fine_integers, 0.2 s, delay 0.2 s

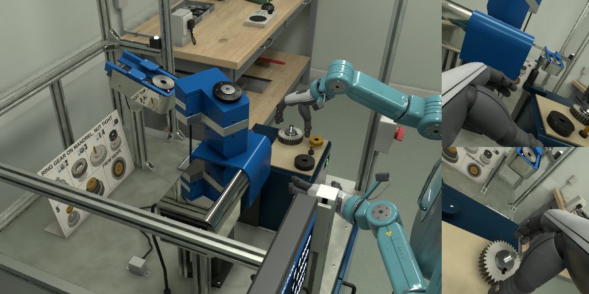R 561 -172 286, 4 1 -100, 99 -12 4, 85, tips 15 -3 125, 21 97 125, 4 97 126. L 395 14 277, 59 -71 -37, -79 -60 -11, 87, tips 15 4 125, 21 -98 125, 4 -98 125. Base. Camera 46 883 1030, 48 -66 -58, -81 -59 0
56122,-17223,28556,23393,20680,585,8516,1500,-318,12458,2124,9702,12509,377,9696,12559,39523,1387,27698,20269,-11057,14475,8696,1513,426,12460,2107,-9758,12519,419,-9782,12523,0,0,0

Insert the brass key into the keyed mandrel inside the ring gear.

54937,-16810,30663,25398,18327,1635,8444,1512,-287,12464,2120,9714,12504,381,9716,12558,39513,1382,27713,20270,-11056,14475,8654,1542,380,12453,2103,-9801,12589,417,-9835,12522,-22,-1,2
